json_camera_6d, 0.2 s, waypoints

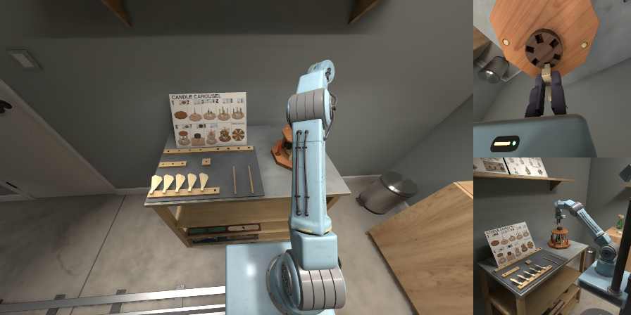R 327 -193 758, -1 69 72, -94 -24 22, 11. Base. Camera 660, 0 -68 -73
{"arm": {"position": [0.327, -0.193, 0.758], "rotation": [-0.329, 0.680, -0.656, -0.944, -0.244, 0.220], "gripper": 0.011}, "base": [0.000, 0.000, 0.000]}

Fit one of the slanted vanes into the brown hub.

{"arm": {"position": [0.328, -0.191, 0.761], "rotation": [-0.329, 0.682, -0.653, -0.944, -0.246, 0.218], "gripper": 0.000}, "base": [0.000, 0.000, 0.000]}
